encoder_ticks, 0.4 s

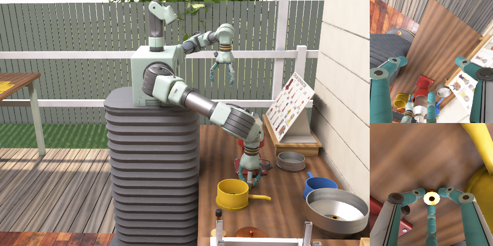R joints 75 36 -113 105 -133 75 36, 424 -180 16, 0 0 -100, -94 -35 0, 31, tips 0 -23 147, 21 12 147, -20 12 147. L joints 95 70 -72 131 -123 134 73, 339 329 348, 0 0 -100, 51 86 0, 108, tips 0 62 147, 54 -31 147, -54 -31 147. Torso joints 376. Base. Camera 210 -1627 861, -4 93 -36, 100 4 -1
2902,2461,761,3246,530,2901,2453,31,0,-23,147,21,12,147,-20,12,147,3127,2848,1232,3537,643,3576,2874,108,0,62,147,54,-31,147,-54,-31,147,376,0,0,2048

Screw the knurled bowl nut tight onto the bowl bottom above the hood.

2902,2461,761,3246,529,2901,2453,14,0,-15,144,13,8,143,-10,6,143,3127,2849,1233,3537,643,3576,2873,108,0,62,147,54,-31,147,-54,-31,147,376,0,0,2048
